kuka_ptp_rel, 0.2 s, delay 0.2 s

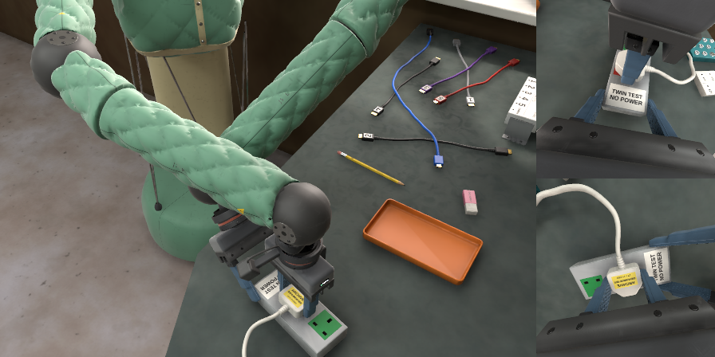R joints 89 0 -98 46 94 -83 107, 995 129 45, 0 0 -100, -88 -48 0, 49. L joints 102 20 -124 91 53 -73 116, 942 94 26, 62 36 -70, 50 -86 0, 69. Torso joints 588. Camera 1445 14 769, -71 11 -69, 18 98 -3

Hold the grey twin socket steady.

R: PTP_REL {A1 0.01, A2 0.03, A3 0.00, A4 0.05, A5 0.00, A6 0.00, A7 0.03}
R: GRIP(70.3)
L: PTP_REL {A1 0.00, A2 0.03, A3 -0.01, A4 0.05, A5 -0.04, A6 -0.01, A7 0.03}
L: GRIP(84.0)
